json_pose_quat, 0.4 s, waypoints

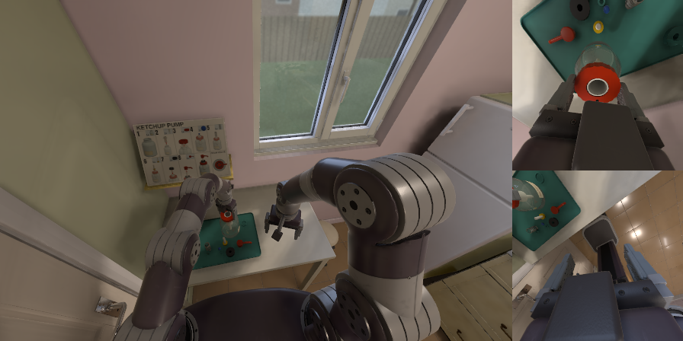R 319 -131 396, 0 1 -100, -33 -94 -1, 94. L 558 90 175, -1 1 -100, 50 86 0, 77. Base. Camera 26 -9 979, 73 -7 -68, -10 -99 0
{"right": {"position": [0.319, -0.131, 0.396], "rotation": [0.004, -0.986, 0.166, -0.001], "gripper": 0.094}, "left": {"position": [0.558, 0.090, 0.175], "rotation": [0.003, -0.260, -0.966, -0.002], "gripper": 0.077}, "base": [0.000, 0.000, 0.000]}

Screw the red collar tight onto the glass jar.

{"right": {"rotation": [0.002, -0.987, 0.159, -0.002]}, "left": {"position": [0.559, 0.090, 0.168], "rotation": [0.004, -0.262, -0.965, -0.001], "gripper": 0.067}}
